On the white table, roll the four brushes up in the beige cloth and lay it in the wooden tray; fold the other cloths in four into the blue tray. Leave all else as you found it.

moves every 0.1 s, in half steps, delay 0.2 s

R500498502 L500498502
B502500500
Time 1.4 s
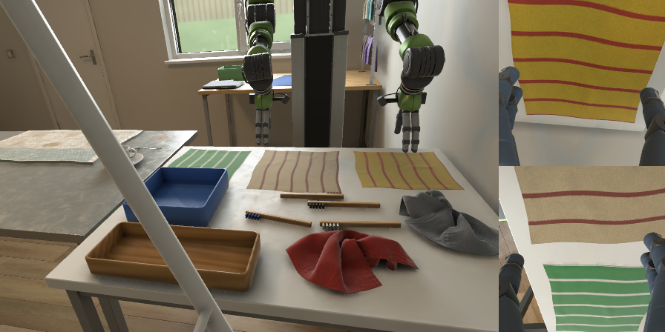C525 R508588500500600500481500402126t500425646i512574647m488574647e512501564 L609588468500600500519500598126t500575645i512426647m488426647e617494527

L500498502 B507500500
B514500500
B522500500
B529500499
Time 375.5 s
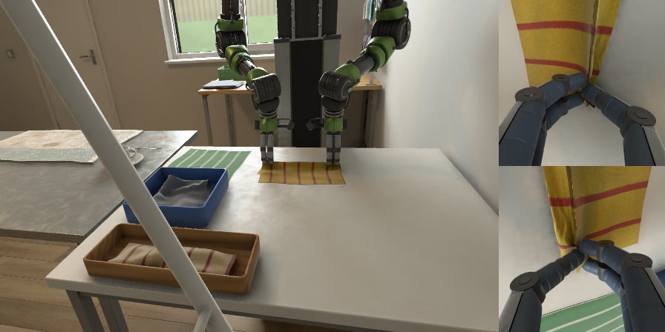C525 R509607486492593463483462409000t500494644i512505645m488506646e482519566 L560607476493593463517538591000t500508645i512496646m488497646e619520537

R498456496496498500500 L500454496
R498448498494500499500 L498448496494500501500
R500444496494500501500 L500442498494500501500
R500440500490500501500 L500440500492500501500
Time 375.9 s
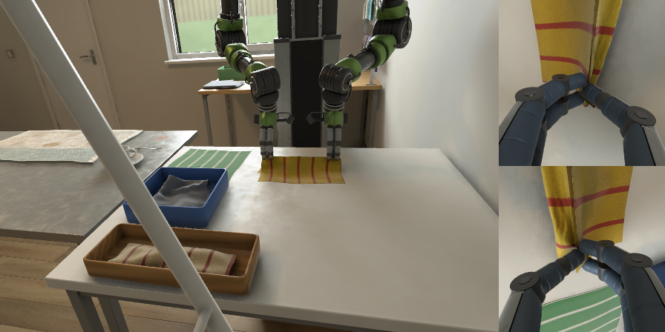C525 R509600485493592461483460410000t500494644i512505645m488506646e482519569 L559600475492592461517540590000t500508645i512496646m488497646e621519538

R500438502488500503500 L500436502490500501500
R500438504488500503500 L502438504488500503500
R501438506486500503500 L501438506486500503500
R501442508486500503500 L503442508486500503500
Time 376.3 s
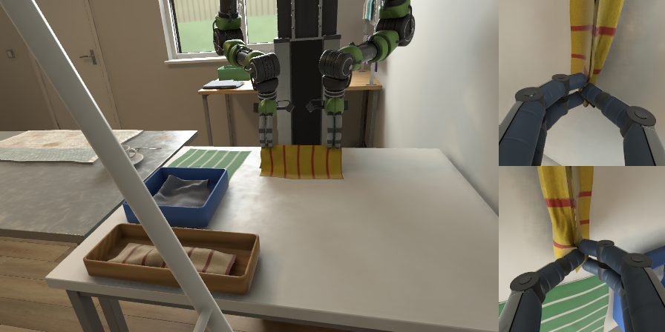C525 R509589485492589455484455412000t500494644i512505645m488506646e479517573 L559589475491589456517545588000t500508645i512496646m488497646e625518540

R501448510488500503500 L503448508486500503500
R501454508490500501500 L501454508488500501500
R501464506492500501500 L501464506492500501500
R500482502496500500500 L500482502
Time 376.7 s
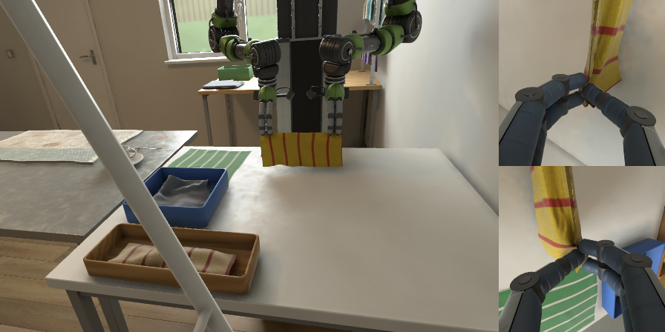C525 R509580486491586449484448416000t500494644i512505645m488506646e474514577 L560580477490585449516552584000t500508645i512496646m488497646e631516542

R498502496502500500500 L500502496502500500500
R497516490506500499500 L499516490506500499500
R497522486508500499500 L497522486508500499500
R496524482508500499500 L498524482510500499500
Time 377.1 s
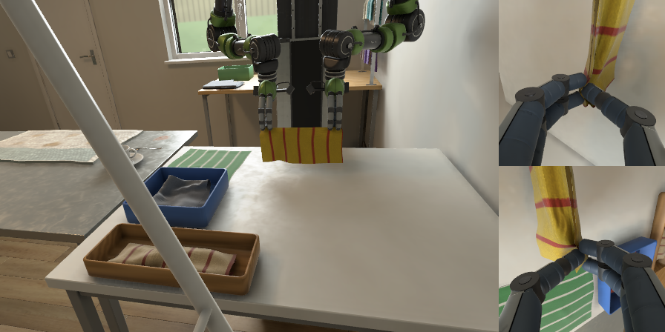C525 R509579486491585449484448416000t500494644i512505645m488506646e474514577 L560579476490585448516553584000t500508645i512496646m488497646e631516542

R496524480510500499500 L496522480510500499500
R496520476510500499500 L496520476510500497500
R494518473510500499500 L494518473508500497500
R493514467508500499500 L495516469508500497500
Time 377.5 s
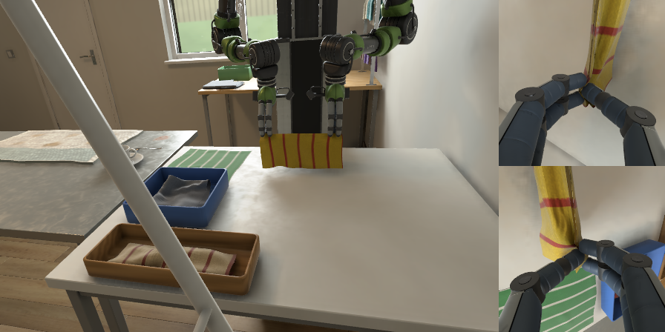C525 R509583482492588453484453413000t500494644i512505645m488506646e479517573 L559583473490588454516547587000t500508645i512496646m488497646e625518541

R493514465508500499500 L493514463508500499500
R494510459508500499500 L494510459508500499500
R492510457508500499500 L492510455508500499500
R490510453508500499500 L492508453508500499500
